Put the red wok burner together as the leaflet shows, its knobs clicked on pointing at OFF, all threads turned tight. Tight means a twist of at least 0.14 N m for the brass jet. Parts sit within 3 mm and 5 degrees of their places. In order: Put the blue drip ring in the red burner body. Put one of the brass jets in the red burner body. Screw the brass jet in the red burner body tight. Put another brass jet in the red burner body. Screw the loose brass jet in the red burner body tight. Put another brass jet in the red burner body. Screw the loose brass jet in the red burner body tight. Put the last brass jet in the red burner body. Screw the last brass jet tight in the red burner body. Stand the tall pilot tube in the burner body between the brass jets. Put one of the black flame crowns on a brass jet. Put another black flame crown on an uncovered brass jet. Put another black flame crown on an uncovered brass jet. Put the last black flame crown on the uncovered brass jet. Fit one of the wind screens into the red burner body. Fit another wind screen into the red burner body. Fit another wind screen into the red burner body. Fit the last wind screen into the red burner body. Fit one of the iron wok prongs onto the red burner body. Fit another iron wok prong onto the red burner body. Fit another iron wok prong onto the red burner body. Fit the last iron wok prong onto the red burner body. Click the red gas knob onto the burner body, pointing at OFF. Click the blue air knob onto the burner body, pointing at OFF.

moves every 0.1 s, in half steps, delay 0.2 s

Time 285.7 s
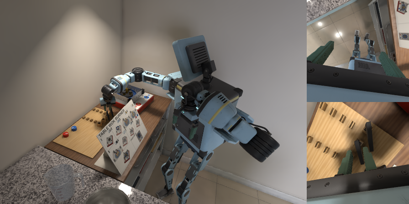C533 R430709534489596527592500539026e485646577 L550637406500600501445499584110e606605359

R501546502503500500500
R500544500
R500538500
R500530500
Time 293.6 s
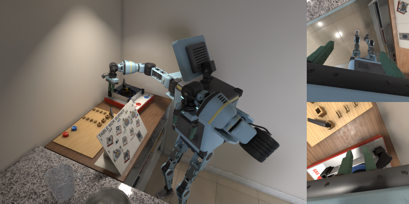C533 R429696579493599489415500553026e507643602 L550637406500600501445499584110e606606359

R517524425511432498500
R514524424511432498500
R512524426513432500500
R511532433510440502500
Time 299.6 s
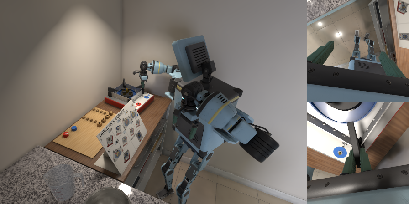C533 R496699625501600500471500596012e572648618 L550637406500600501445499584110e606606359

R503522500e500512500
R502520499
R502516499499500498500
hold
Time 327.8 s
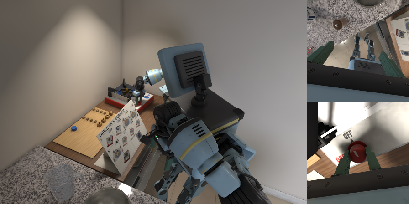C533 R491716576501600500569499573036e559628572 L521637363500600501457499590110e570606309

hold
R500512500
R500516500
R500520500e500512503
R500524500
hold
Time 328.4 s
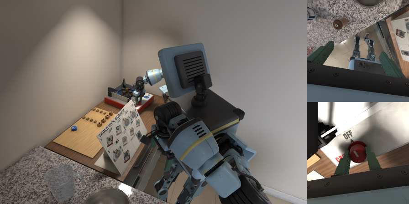C533 R491716576500600501569499573036e559629572 L521637363500600501457499590110e570606309

hold
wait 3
L498498506
L496498507
hold
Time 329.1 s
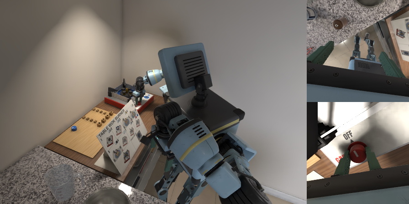C533 R491716576500600501569499573036e559629572 L521637363500600501457499590110e570606309

L496498504
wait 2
R501518499
R501512499
R501504499
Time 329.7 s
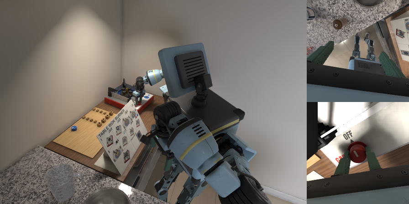C533 R491716576500600501569499573036e559629572 L521637364500600501457499590110e569606309

R501500499
R501498499
hold
hold
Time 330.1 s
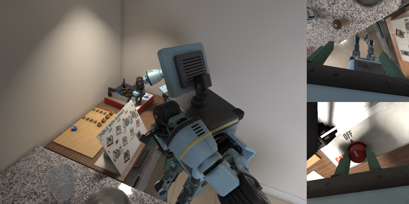C533 R491716576500600500569499573036e560628572 L521637364500600501457499590110e569606309

hold
hold
L503502497
L502504494
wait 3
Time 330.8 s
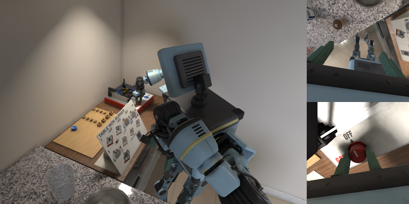C533 R491716576500600500569500573036e560628572 L521637364500600501457499590110e570606309

R501498499499500499515
hold
R500498500500500500500
hold
R500486500
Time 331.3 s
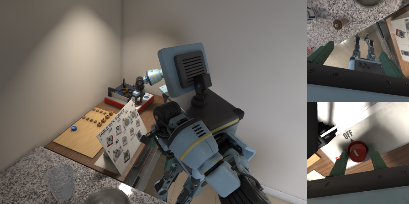C533 R491716576501600500569500573051e560628572 L521637363500600501457499590110e570606309

R500452500
R492428512500486500500
R478426534500456500500e497496500
R461436556500432500500e478510507 L500500500
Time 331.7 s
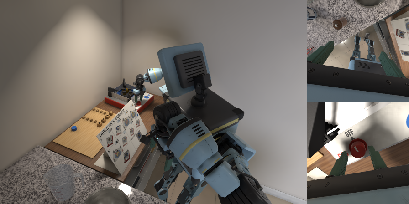C533 R490706577500600500566500576051e562625571 L521637363500600501457499590110e570606309

R450448571500418500500e458516511
R447456578500414500500e445516510
R444456578500412500500e435516510
R448460574500416500500e431516506
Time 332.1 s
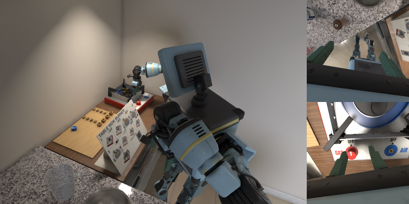C533 R481694592500600500514500599051e554628573 L521637364500600501457499590110e570606309

R454476566501428501500e435516504
R464492553501446501500
R481498531501470501500
R495500509
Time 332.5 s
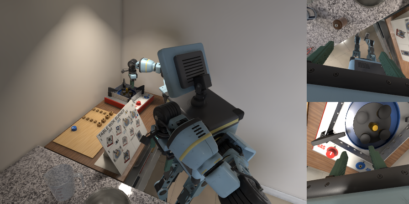C533 R471688606500600499461501592051e540632573 L521637363500600501457499590110e570606309

hold
hold
B500500502
B500500508
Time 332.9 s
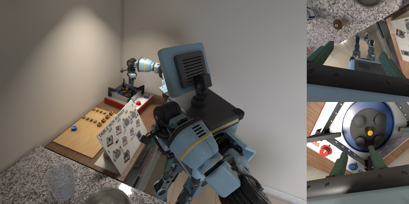C533 R470688607500600500457500590051e539632573 L521637363500600501457499590110e570606309

B500500519
B500500531
B500500542
B500499552
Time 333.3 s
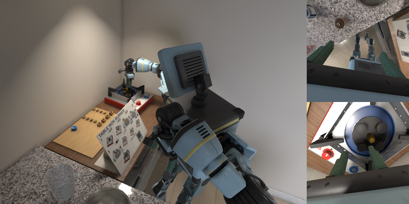C533 R461688601500600500453500588051e531632571 L525637361500600501452499588110e577606309

B500499560
B499500568
B499500572
B500499575
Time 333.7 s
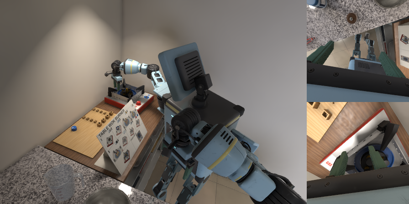C533 R433688578500600500438500578051e508632561 L539637353500600501437499578110e600606311

B500499576
B500500575
B500500572
B500500568
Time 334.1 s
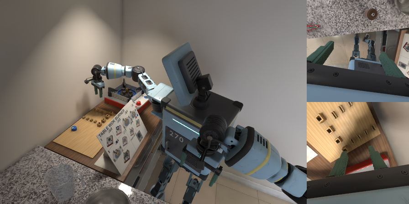C533 R404688542500600500421500562051e481632542 L559637347500600501421499561110e628606320

B500499561
B499499553
B499500544
B500500533
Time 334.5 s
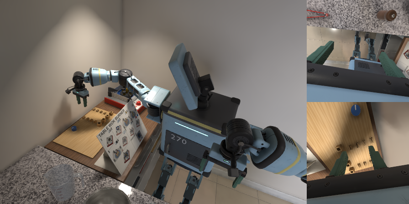C533 R387688507500600500411500545051e462632523 L577637346499600501411499545110e649606333

B500500521
B500500510
hold
hold
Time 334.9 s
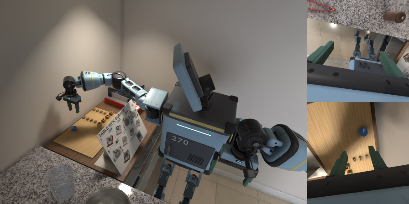C533 R383688493500600500408500539051e456632514 L583637346499600501408499538110e656606338

hold
hold
R492540503
R483584506
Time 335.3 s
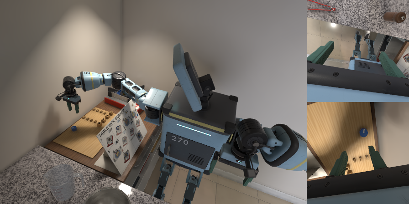C533 R383688494500600500408500539051e456632514 L583637346499600501408499538110e656606338

R476606505
R476610505e475536475
R481598506500498502500e475536475
R485576506
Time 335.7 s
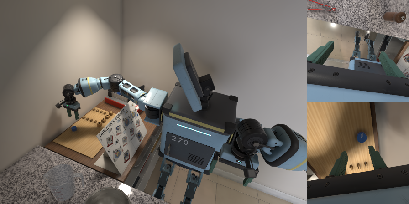C533 R379709495501600500408501539051e452638510 L583637346499600501408499538110e656606338

R490542503
hold
R500500500502500500500
hold
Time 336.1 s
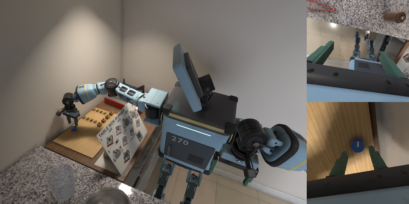C533 R376720496500600499408500538051e448641506 L583637346499600501408499538110e656606338

R502502500
R502518500
R500534502
R500538500
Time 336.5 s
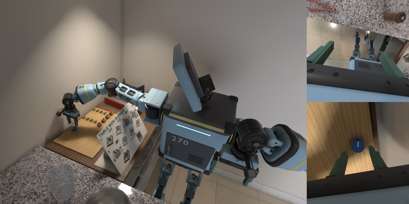C533 R377721496500600500408500538051e448642506 L583637346499600501408499538110e656606338

R500536500
R500530500
R500524500
R500514500
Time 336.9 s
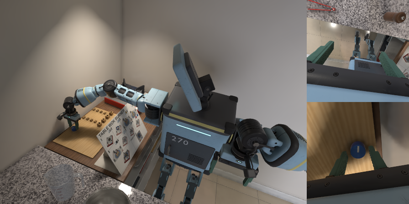C533 R377729496500600500408500538051e446644503 L583637346499600501408499538110e656606338

hold
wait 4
R502502500 L498500500
hold
hold
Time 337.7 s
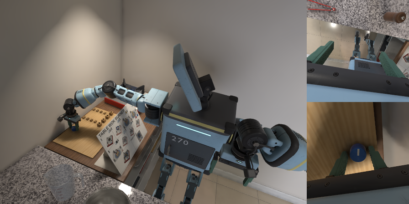C533 R377731496500600500408500538051e446644502 L583637346499600501408499538110e656606338

hold
R500500500500500500460
R500500500500500500460
R500500500500500500460
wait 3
R500500500500500500463
hold
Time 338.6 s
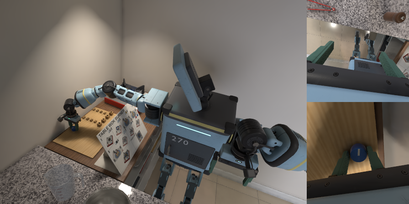C533 R377731496500600500408500538037e446644502 L583637346499600501408499538110e656606338

R506480503500504500500
R515442510500512500500e527480539
R535414522500524500500e547466561
R556406534500534500500e562454569
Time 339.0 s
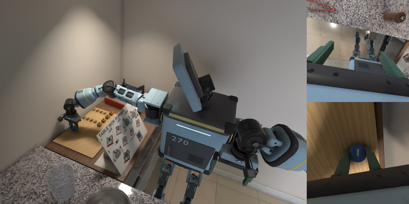C533 R378728496500600501409500541036e449642507 L583637346499600501408499538110e656606338

R571408540500540498500e572448568 L502502500
R575408542500544498500
R576410544500542498500
R573414542500540498500
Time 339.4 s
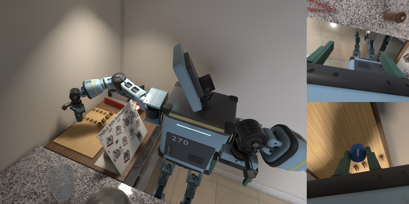C533 R390707503500600501422499563036e464630521 L583637346499600501408499538110e656606338

R567432537498536498500
R556460532498528498500e557478524
R537484520500516498500
R515496508
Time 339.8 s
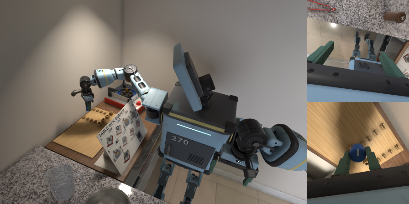C533 R406691512500600501443499582036e480621529 L583637346499600501408499538110e656606338

R502500502500502500500
hold
L500500500
B500500497
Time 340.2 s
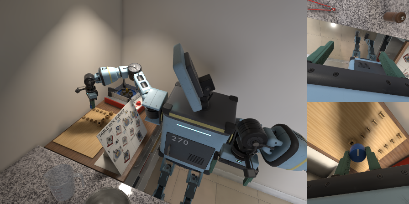C533 R409690514501600501448499585036e482621530 L583637346499600501408499538110e656606338

B500500489
B500500478
B500500467
B500500457
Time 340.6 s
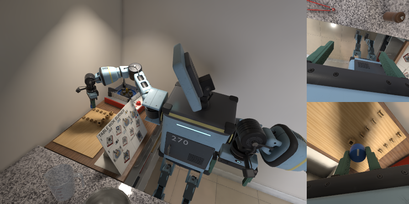C533 R411690518501600501450499586036e485621533 L581637346499600501408499540110e652606335

B501500447
B501499439
B501499433
B501500428
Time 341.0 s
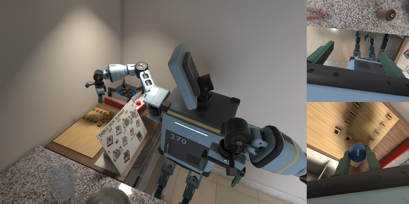C533 R424690540501600501462500593036e501621546 L568637346500600501415499553110e635606325

B500500424
B500500423
B501499423
B501499426
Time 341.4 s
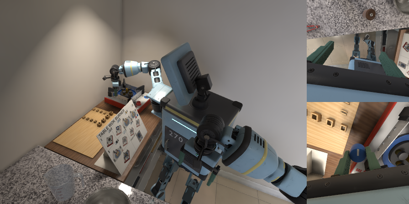C533 R450690571501600501484500599036e527621559 L548637350500600501429499570110e608606314

B501500430
B500500435
B500500442
B500500450
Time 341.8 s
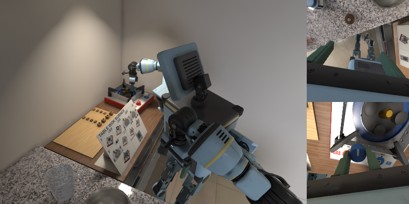C533 R483690596501600500506500600036e555621567 L528637358500600501446499584110e580606310

B501500460
B501500471
B500500482
B500500492
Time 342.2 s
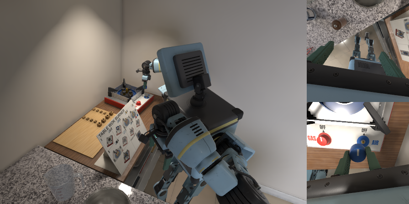C533 R507690607501600500521500598036e571621568 L518637366500600501459499591110e564606310

hold
hold
hold
hold
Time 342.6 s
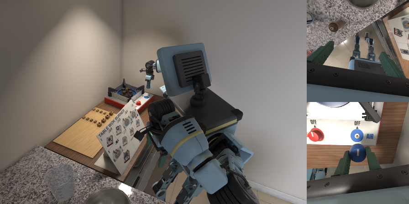C533 R510690609501600500523500597036e573621568 L516637367500600501461499592110e562606310

hold
R499524502
R496548502
R496562502
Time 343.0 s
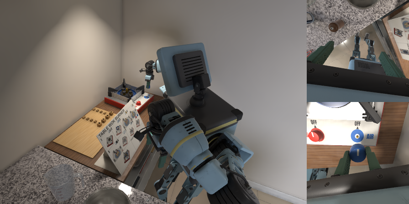C533 R510692609501600500523499597036e573621569 L516637367500600501461499592110e562606310

R496564502500498500500
R496556502e492526509
R496544502
R497526500
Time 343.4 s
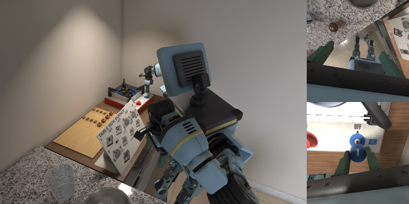C533 R509705609501600500522500598036e570627571 L516637367500600501461499592110e562606310

R500508500
hold
hold
hold
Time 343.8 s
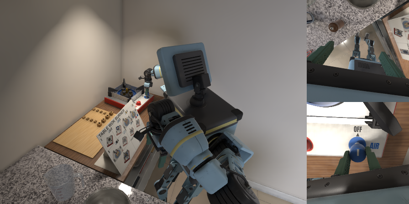C533 R509708609501600500522500598036e570628571 L516637367500600501461499592110e562606310

hold
hold
R500498500
hold
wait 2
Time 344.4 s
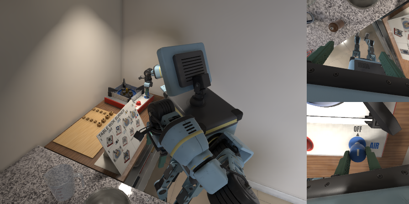C533 R509708609501600500522500598036e570628571 L516637367500600501461499592110e562606310

R500510500
R498520499499500502500
R497522500
R498522499
R498520499502500501500
